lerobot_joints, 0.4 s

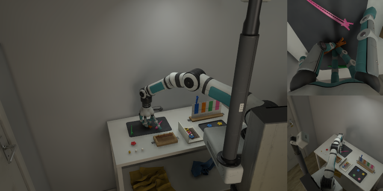R joints -41 71 52 1 57 -85, 596 463 827, -1 1 -100, -57 82 1, 5, tips 0 -13 147, 99 -32 141, 6 7 148, -6 7 148, -102 -33 139. Torso joints 727. Base. Camera -698 543 1733, 89 -4 -46, -7 -100 -4
{"j1.pos": -40.5, "j2.pos": 71.4, "j3.pos": 51.9, "j4.pos": 0.8, "j5.pos": 56.8, "j6.pos": -84.8, "grip.pos": 3, "thumb_x.pos": 0.0, "thumb_y.pos": -12.6, "thumb_z.pos": 147.1, "index_x.pos": 98.7, "index_y.pos": -32.1, "index_z.pos": 140.8, "middle_x.pos": 6.3, "middle_y.pos": 7.1, "middle_z.pos": 148.1, "ring_x.pos": -6.3, "ring_y.pos": 7.4, "ring_z.pos": 148.1, "little_x.pos": -101.7, "little_y.pos": -32.7, "little_z.pos": 138.5, "t1.pos": 727.1, "forward.pos": 0.0, "left.pos": 0.0, "turn_left.pos": 0.0}

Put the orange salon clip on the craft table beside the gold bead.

{"j1.pos": -46.6, "j2.pos": 61.9, "j3.pos": 61.9, "j4.pos": 0.5, "j5.pos": 56.8, "j6.pos": -72.9, "grip.pos": 0, "thumb_x.pos": 0.0, "thumb_y.pos": -6.3, "thumb_z.pos": 143.4, "index_x.pos": 101.9, "index_y.pos": -33.2, "index_z.pos": 138.5, "middle_x.pos": 0.6, "middle_y.pos": 0.7, "middle_z.pos": 143.8, "ring_x.pos": -0.6, "ring_y.pos": 1.2, "ring_z.pos": 143.8, "little_x.pos": -96.6, "little_y.pos": -31.5, "little_z.pos": 141.8, "t1.pos": 727.1, "forward.pos": -0.1, "left.pos": 0.0, "turn_left.pos": 0.0}
